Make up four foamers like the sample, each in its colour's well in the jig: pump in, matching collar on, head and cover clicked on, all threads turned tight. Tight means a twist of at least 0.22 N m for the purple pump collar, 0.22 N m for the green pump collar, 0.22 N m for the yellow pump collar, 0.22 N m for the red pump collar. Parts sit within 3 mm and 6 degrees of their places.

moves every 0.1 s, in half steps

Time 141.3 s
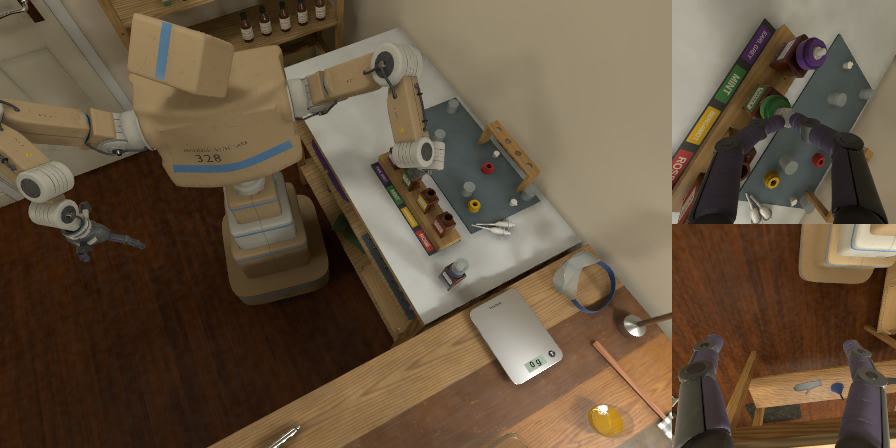C564 R342737343500600500597500525126t500426646i500574647e307648384 L556741417505587549536453580004t500514645i500493643e529653425

hold
hold
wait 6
L498502504
L498506504
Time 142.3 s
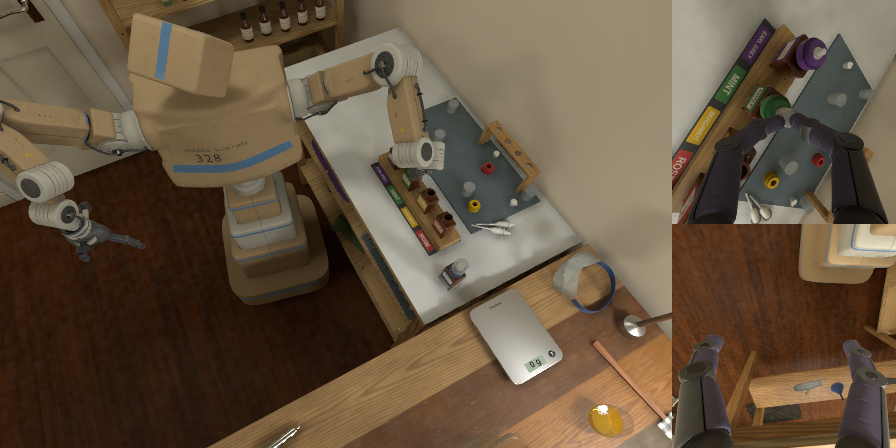C564 R342737343500600500597500525126t500426646i500574647e307648384 L555741417505587549536453580004t500514645i500493643e529654425

L499510502
L499512502
L501514503
L500514504
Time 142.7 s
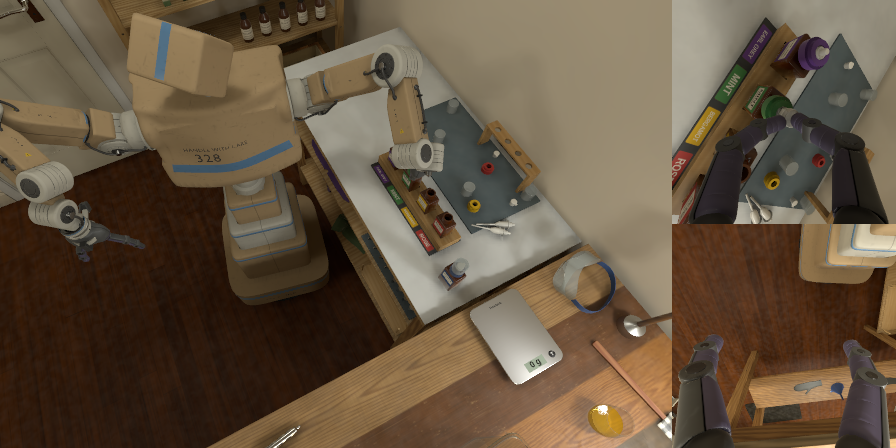C564 R342738343500600500597500525126t500426646i500574647e307648384 L555742417505587549536452580004t500515645i500495642e529654425

L500516504
hold
hold
L500502504t500475487i500526484
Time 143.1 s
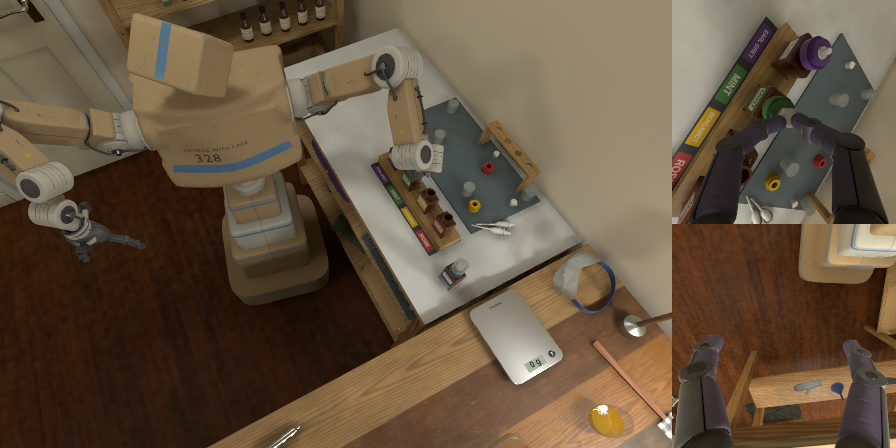C564 R342738343500600500597500525126t500426646i500574647e307648384 L555743417505587549536452580004t500515645i500495642e530655425

L500498504t500483492i500516491
L500496504t500500498i500495500
L500494504t500512501i500479504
L499492502497500501500t500515502i500476504
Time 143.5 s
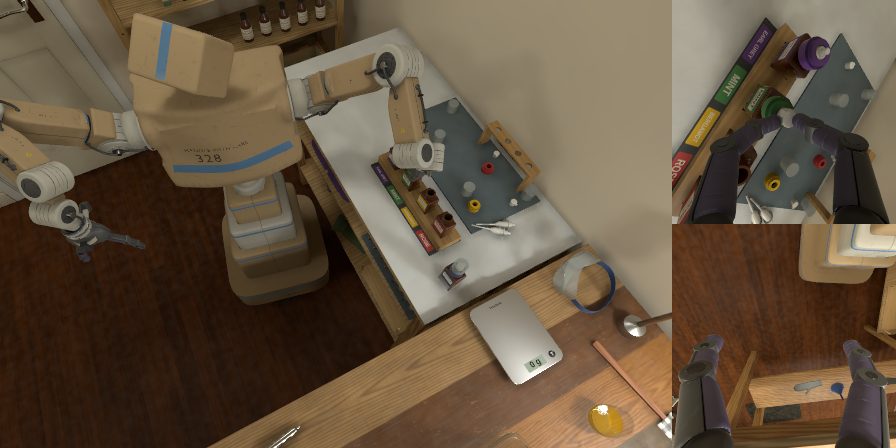C564 R342737343500600500597500525126t500426646i500574647e307648384 L555743417505587549536453580020t500521645i500484645e530654425

L499488502493500501500t500515502i500479503
L500480504481500501500t500506500i500491501
L500472509470500502500t500501500i500498500
L499466511460500504500e505476611
